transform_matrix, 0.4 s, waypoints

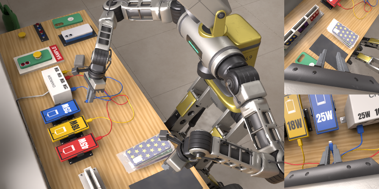R 497 -152 805, 33 2 -94, 7 -100 0, 11. L 364 332 924, 23 -41 -88, -87 -50 0, 32. Base. Camera 676 941 1965, -24 -64 -73, -92 38 -3
right matrix: 0.940 0.068 0.334 0.497 0.064 -0.998 0.023 -0.152 0.335 0.000 -0.942 0.805; gripper: 0.011
left matrix: 0.439 -0.868 0.232 0.364 -0.765 -0.496 -0.411 0.332 0.472 0.003 -0.882 0.924; gripper: 0.032
base: 0.000 0.000 0.000

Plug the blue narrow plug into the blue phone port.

right matrix: 0.940 0.062 0.336 0.505 0.058 -0.998 0.022 -0.151 0.337 -0.001 -0.942 0.804; gripper: 0.000
